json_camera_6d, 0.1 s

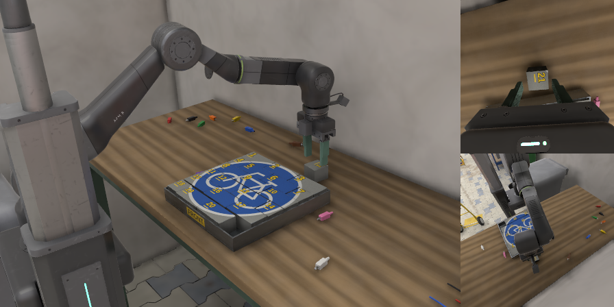R 236 7 1418, 7 90 43, 48 35 -80, 60. Camera 1555, -7 -90 -43
{"arm": {"position": [0.236, 0.007, 1.418], "rotation": [0.872, -0.268, 0.410, 0.484, 0.347, -0.803], "gripper": 0.060}}

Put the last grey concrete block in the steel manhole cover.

{"arm": {"position": [0.238, 0.023, 1.426], "rotation": [0.872, -0.268, 0.410, 0.484, 0.347, -0.803], "gripper": 0.060}}
